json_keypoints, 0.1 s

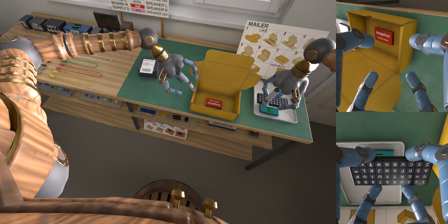R 680 -354 897, 1 0 -100, 72 70 1, 74, tips 0 -50 177, 47 -3 177, -4 43 177, -44 3 177. L 637 68 927, 1 -63 -78, -72 54 -45, 85, tips 0 52 179, 52 0 179, 0 -52 179, -53 0 179. Base. Camera 103 17 1542, 50 14 -86, 26 -97 0
{"right": {"points": [678.4, -353.4, 1016.6, 645.9, -386.3, 896.3, 713.5, -320.8, 897.0], "thumb": [0.0, -50.4, 177.3], "index": [46.9, -3.5, 177.3], "middle": [-4.4, 43.4, 177.1], "ring": [-44.4, 3.4, 177.2]}, "left": {"points": [635.5, 143.3, 1020.6, 599.7, 96.1, 903.9, 674.6, 39.8, 950.6], "thumb": [0.0, 52.4, 178.6], "index": [52.0, 0.1, 178.9], "middle": [0.0, -52.0, 178.7], "ring": [-52.5, -0.1, 178.7]}, "base": [0.0, 0.0, 0.000]}

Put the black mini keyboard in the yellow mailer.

{"right": {"points": [654.7, -310.0, 1012.1, 626.2, -336.7, 891.9, 683.2, -281.9, 892.2], "thumb": [0.0, -40.2, 174.2], "index": [29.8, 10.4, 170.6], "middle": [10.4, 30.3, 172.1], "ring": [-29.3, -11.1, 171.1]}, "left": {"points": [635.5, 143.4, 1020.6, 599.7, 96.3, 903.7, 674.8, 39.8, 950.7], "thumb": [0.0, 53.2, 178.8], "index": [52.0, 0.1, 179.0], "middle": [0.0, -51.7, 178.8], "ring": [-52.7, 0.6, 178.7]}, "base": [0.0, 0.1, 0.000]}
